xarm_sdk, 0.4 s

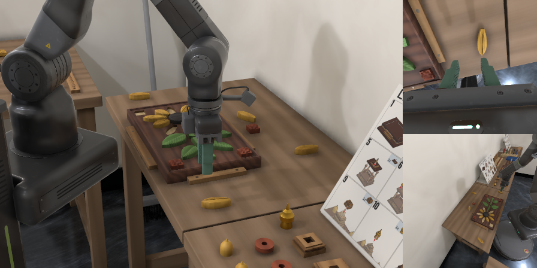R 115 -394 89, 0 0 -100, -76 -65 0, 38. Camera -822 -928 679, 78 45 -44, 50 -86 0
arm.set_servo_cartesian([114.5, -394.0, 89.2, 179.8, -0.2, -49.6])
arm.set_gripper_position(295)

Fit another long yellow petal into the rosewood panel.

arm.set_servo_cartesian([99.7, -423.1, 56.7, 179.0, -0.5, -52.1])
